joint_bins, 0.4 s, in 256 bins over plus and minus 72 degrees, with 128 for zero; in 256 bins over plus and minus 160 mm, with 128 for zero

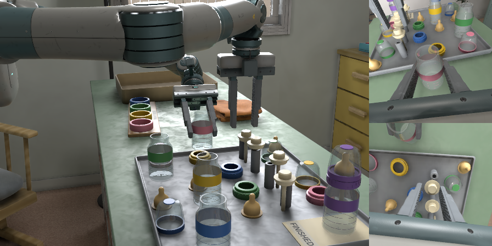R joints 91 43 -89 88 91 -92 -37, 670 -300 113, -1 0 -100, 99 -15 -1, 42. L joints 79 18 -101 83 138 -33 111, 608 -164 50, -13 -86 -50, -99 14 0, 56. Torso joints 615. Base. Camera 259 -1221 442, 26 91 -31, 96 -28 -2

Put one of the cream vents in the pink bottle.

128 129 128 129 128 129 128 83 128 128 128 128 128 128 128 100 128 128 128 128
